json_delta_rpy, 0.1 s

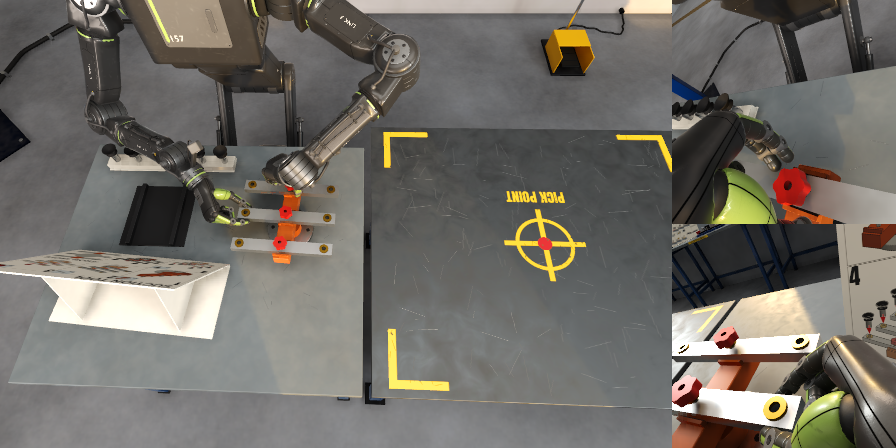R 431 107 80, 2 84 -54, 100 -3 -1, 13, tips 16 26 124, 17 65 125, 6 45 63, -10 43 56, -22 42 51. L 351 218 105, 1 0 -100, 79 62 1, 50, tips 15 -14 124, 24 -79 125, 7 -79 125, -10 -40 66, -22 -39 59. Base. Camera 897 385 965, -45 -4 -89, -5 100 -3

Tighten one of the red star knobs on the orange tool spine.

{"right": {"grip": 0.00}, "left": {"position": {"x": 0.2, "y": 0.7, "z": 0.2}, "rotation": {"roll": -0.1, "pitch": 0.0, "yaw": 11.1}}}
